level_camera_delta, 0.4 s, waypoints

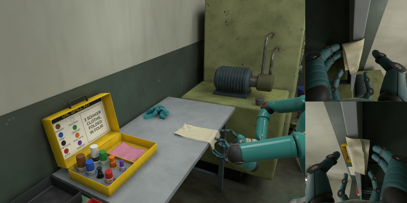R 403 818 1368, -94 -12 31, -12 99 4, 79, tips 0 -49 145, 12 47 146, -12 47 147. L 341 816 1270, -69 -13 72, 9 -99 -9, 79, tips 0 48 145, 12 -47 147, -12 -47 146. Base. Camera 1643, -2 37 93, 100 6 0

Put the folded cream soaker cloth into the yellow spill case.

R479499517500500499498t500500500i500499500m500499500 L477500513500500500498t500499500i500501500m500501500 B501500500
